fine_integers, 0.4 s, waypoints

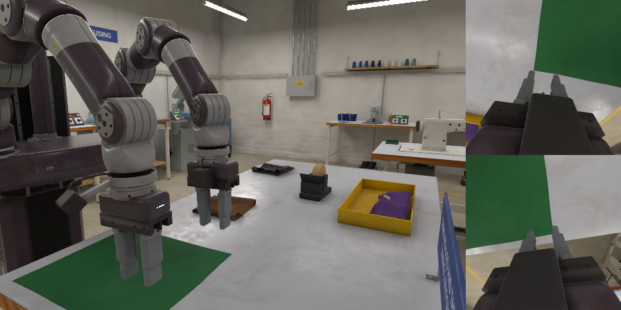R 567 -181 934, 4 1 -100, 99 11 4, 36. L 543 30 939, 4 0 -100, -99 -11 -4, 36. Base. Camera 930 -467 1195, -56 81 -19, 82 57 0
56665,-18121,93436,20846,23169,544,3579,54262,2999,93912,-23214,20772,-509,3600,0,0,0

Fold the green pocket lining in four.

56628,-17822,93501,20830,23158,507,3579,54229,3290,93910,-23232,20784,-543,3600,-3,-1015,-19
